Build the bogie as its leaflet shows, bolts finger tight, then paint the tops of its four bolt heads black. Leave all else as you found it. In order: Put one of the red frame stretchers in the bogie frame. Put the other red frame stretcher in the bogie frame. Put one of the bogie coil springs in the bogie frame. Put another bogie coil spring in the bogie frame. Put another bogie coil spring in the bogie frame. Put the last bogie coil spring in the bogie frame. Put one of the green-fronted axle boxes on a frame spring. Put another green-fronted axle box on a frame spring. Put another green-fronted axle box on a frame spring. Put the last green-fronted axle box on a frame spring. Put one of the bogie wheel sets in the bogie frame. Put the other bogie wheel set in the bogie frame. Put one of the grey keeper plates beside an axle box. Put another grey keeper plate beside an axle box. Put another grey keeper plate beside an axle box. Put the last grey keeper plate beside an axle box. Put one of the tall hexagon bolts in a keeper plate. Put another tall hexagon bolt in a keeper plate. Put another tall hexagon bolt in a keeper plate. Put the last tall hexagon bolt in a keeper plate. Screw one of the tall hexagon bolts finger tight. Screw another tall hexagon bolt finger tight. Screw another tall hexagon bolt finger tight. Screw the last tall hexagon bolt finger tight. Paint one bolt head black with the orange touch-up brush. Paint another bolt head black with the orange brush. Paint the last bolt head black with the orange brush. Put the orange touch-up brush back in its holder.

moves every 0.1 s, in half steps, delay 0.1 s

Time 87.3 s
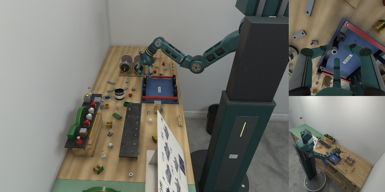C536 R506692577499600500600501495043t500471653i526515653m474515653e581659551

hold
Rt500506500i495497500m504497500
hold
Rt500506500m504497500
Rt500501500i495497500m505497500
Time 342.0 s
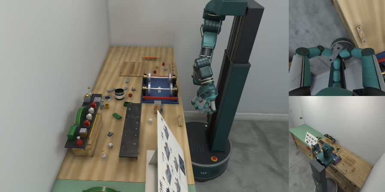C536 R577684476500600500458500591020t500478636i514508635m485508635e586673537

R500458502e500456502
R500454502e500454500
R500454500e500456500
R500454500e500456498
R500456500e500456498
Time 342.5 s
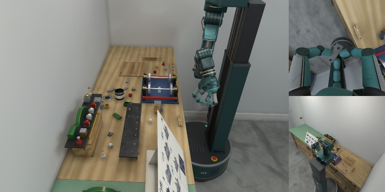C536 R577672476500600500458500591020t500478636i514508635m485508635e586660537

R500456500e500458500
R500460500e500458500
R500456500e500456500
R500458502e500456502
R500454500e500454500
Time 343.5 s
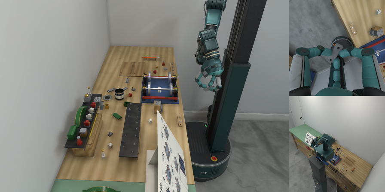C536 R577650476500600500458500591020t500478636i514508635m485508635e586639537

R500458500e500458500
R500458502t500506496i498498499e500458500
R500458500e500458500
R500464500e502462504
R500474500e502468506
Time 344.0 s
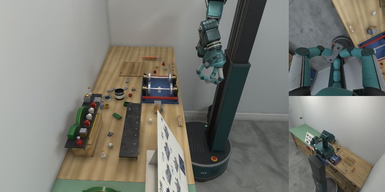C536 R577639476500600500458500591020t500478636i514508636m485508635e586627537

R500484502t500506498i497498497e502480504
hold
hold
hold
B500500499
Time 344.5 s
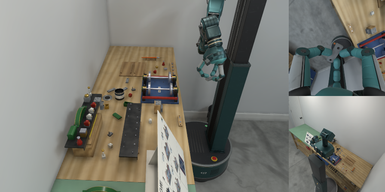C536 R577637476500600500458500591020t500478637i514508635m485508635e586624537

B500500494
B499500487
B498500479
B498500471
B497500464
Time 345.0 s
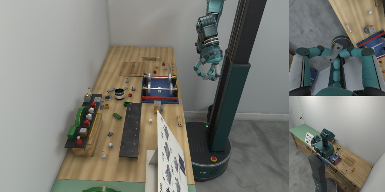C536 R572637478500600500463500593020t500478637i514508635m485508635e583624540

B497500458
R498498502 B496500452
B496500445
B496500439
B495500435
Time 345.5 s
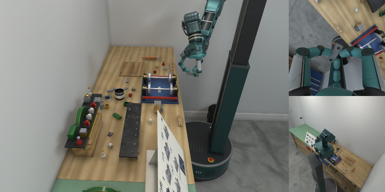C536 R556637488500600500478500597020t500478637i514508635m485508635e578624546

R498500500 B495500430
B494500425
B494500421
R501498502 B494500418
B494501414
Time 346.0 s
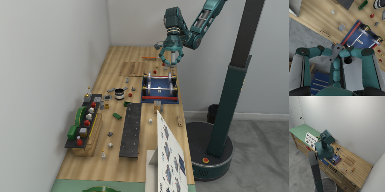C536 R531637513500600500506500600020t500478637i514508635m485508635e567624563

B494501412
B493501411
B493501410
B493501409
B493501409
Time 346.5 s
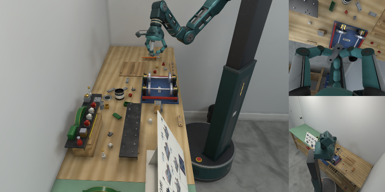C536 R514637543500600500534500594020t500478637i514508635m485508635e564624578

B493501411
B494501412
B494501415
B494501416
Rt500506496i497499498 B494501421
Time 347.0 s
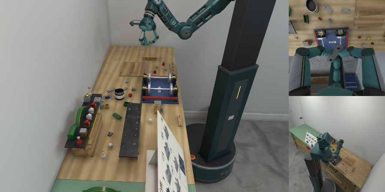C536 R506637579500600500562500579020t500478637i514508635m485508635e564624598

B495501423
B495501428
B495501433
B495501439
B496500444
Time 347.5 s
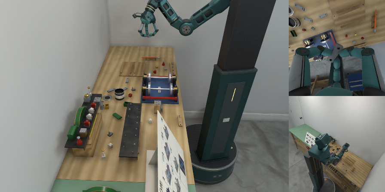C536 R509637613500600500581500559020t500478636i514508635m485508635e571624616

B497500450
R500500498 B497500456
B497500462
B498500469
B498500476
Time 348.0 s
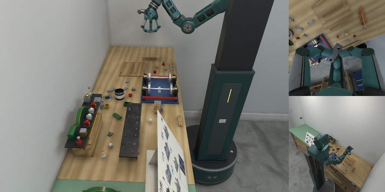C536 R514637629500600500588500547020t500478636i514508635m485508635e575624623

B499500484
R498498498 B499500491
B505500497
B517500500
B533500500
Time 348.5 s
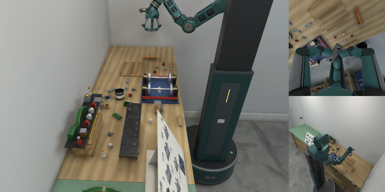C536 R515637634500600500590500543020t500478636i514508635m485508635e577624628

B546500499
B550500498
B545500498
B532500499
R500498486
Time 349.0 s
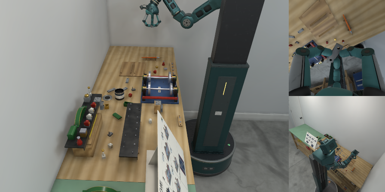C536 R517637660500600499590500543020t500478636i514508635m485508635e578624650

hold
hold
hold
Ri498499499
hold
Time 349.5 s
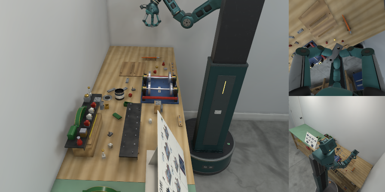C536 R517637656500600500590500543020t500478636i514508635m485508635e578624650

hold
hold
hold
E502500
E516500
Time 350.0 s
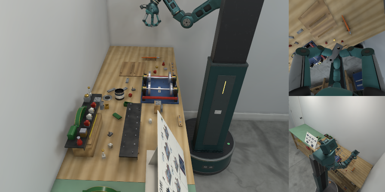C536 R517637657500600500590500543020t500478636i514508635m485508635e578624650

E542500
E575500
E608500
E635500
E654500
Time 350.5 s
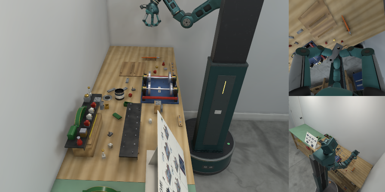C536 R517637658500600500590500543020t500478636i514508635m485508635e578624650

E663500
E663500
E652500
E633500
E603500
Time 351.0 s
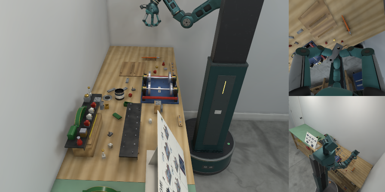C536 R517637658500600500590500543020t500478636i514508635m485508635e578624650

E568500
hold
hold
hold
hold
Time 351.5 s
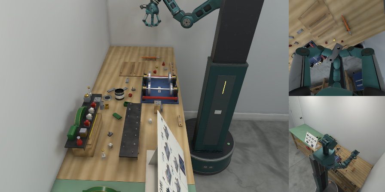C536 R517637657500600500590500543020t500478636i514508635m485508635e578624650

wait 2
R502502498
R504512485500496500500
R508528467500492500500
R513548442500488502500
R517564421502484502500
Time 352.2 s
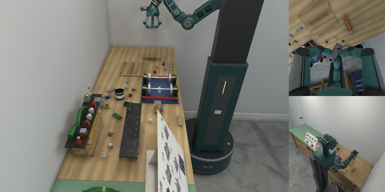C536 R518642651500600500588500547020t500478636i514508635m485508635e581628646

R520572411502480502500
R522572411500480502500
R522574413500480504500
R520574413500480504500
R520574413500478502500
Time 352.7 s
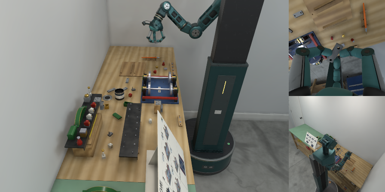C536 R523661629497600502578501562020t500478636i514508636m485508635e594639634

R520572413500478502500
R520572413502478502500
R520572413502478502500
R520572413500478502500
R518574417500478502500
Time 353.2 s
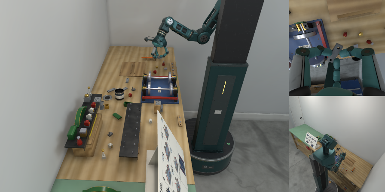C536 R527678609496600503566501575020t500478636i514508636m485508635e602644627

R516584432500482502500
R512592450500488502500
R507580475
R503558492
R500532500
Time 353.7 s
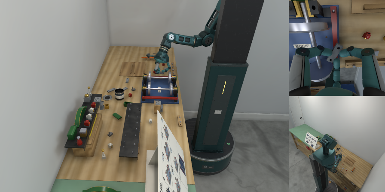C536 R530698595495600503558500582020t500478636i514508636m485508635e607646623

hold
hold
R500498500500498500500
hold
hold
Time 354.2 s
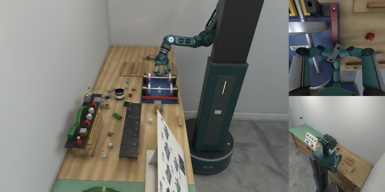C536 R530701595495600503557501582020t500478636i514508636m485508635e608646623

R499500506507500495500
R499502508515500490500
R498508504513500490500
R500516500
R500516500
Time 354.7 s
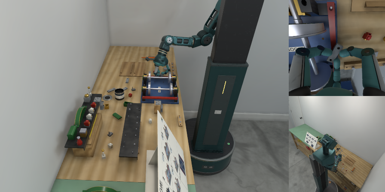C536 R530702597500599510557492582020t500478636i514508636m485508635e604645621

R500510500t500505497i499499500m502499499
R500504502t500502499m501500500
Rt500499500i501500500m499500500
Rt500498500m499501500
Rt500498500i502501500m498501500
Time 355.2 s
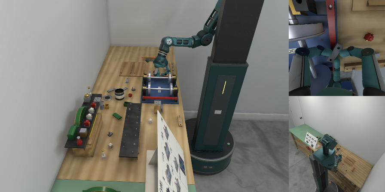C536 R530704597500599510557492582022t500477636i515508636m485509635e604645621

Rt500497500i503502500m497502500
Rt500496500i504502500m497502500
Rt500496500
hold
Rt500497500
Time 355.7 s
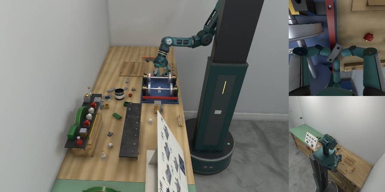C536 R530704597500600510557492582030t500473636i519511636m482511635e604645621

Rt500497500m499501500
R500492498
R500484498
R500478498
R500478500500496500500t500496500i507504500m494504500
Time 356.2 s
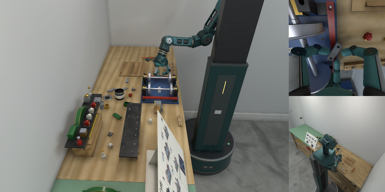C536 R530702597500600510557492582033t500471636i519511636m480511635e604645621

R502482504498472498500t500493506i512507506m489507507
R505488507496444497500t500488514i516509514m487507512
R505492507494428497500t500486515i517510515m488507514
R505494507494426497500t500488509i514508509m486508510
R505494505493428495500t500492503i508504504
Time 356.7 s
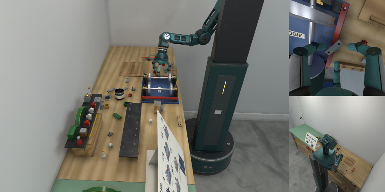C536 R531698598498600506515495599074t500454651i540523651m463522650e600643623

R505494505493426495500
R503492506493426495500
R505494507494432497500t500499500
R503496506496456497500
R502498502
